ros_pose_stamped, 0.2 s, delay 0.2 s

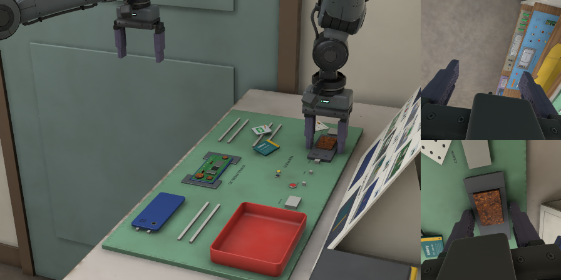R 329 -485 24, 0 -1 -100, -1 -100 1, 57. L 463 17 126, 0 0 -100, 0 -100 0, 94. Base. Camera -965 -754 661, 83 34 -43, 37 -93 -2
right_pose: {position: {x: 0.3285, y: -0.4852, z: 0.0239}, orientation: {x: 1.000, y: -0.007, z: 0.001, w: 0.003}}
right_gripper: {position: 0.0571}
left_pose: {position: {x: 0.4630, y: 0.0168, z: 0.1264}, orientation: {x: -1.000, y: 0.000, z: 0.000, w: 0.000}}
left_gripper: {position: 0.0940}
base: {forward: 0.0000, left: 0.0000, turn_left: 0.000}

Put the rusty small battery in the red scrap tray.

right_pose: {position: {x: 0.3372, y: -0.4855, z: 0.0313}, orientation: {x: 1.000, y: -0.007, z: 0.001, w: 0.003}}
left_pose: {position: {x: 0.4630, y: 0.0167, z: 0.1264}, orientation: {x: -1.000, y: 0.000, z: 0.000, w: 0.000}}
base: {forward: -0.0001, left: -0.0001, turn_left: 0.000}
